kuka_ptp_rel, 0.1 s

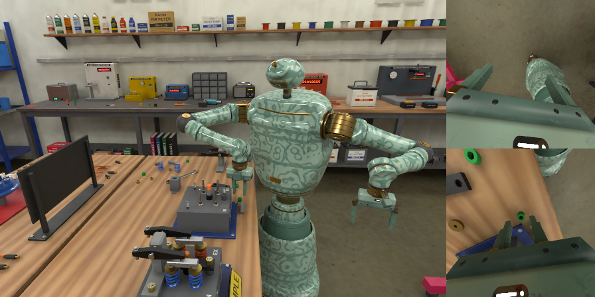R joints 98 28 -110 132 -133 90 -120, 321 -88 48, 1 1 -100, -34 94 1, 37. L joints 128 126 -128 142 106 -114 75, 223 433 60, 0 0 -100, 29 -96 0, 110. Torso joints 277. Base. Camera 1199 555 661, -72 -60 -35, -64 77 -1

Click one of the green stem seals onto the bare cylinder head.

R: PTP_REL {A1 -0.92, A2 -0.24, A3 -0.83, A4 -0.60, A5 -1.10, A6 -0.66, A7 0.37}
R: GRIP(29.8)
L: PTP_REL {A1 -0.02, A2 0.07, A3 0.04, A4 0.02, A5 0.00, A6 -0.01, A7 -0.05}
